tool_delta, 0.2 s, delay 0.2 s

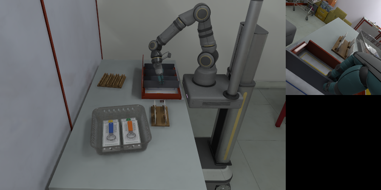R 115 667 1140, 19 98 -3, -8 -1 -100, 0, tips 13 31 105, 20 43 106, 6 44 105. Base. Camera 731, 0 55 83, 100 0 0

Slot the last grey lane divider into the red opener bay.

R495499525t501510497i499499499m499496498 B500500500
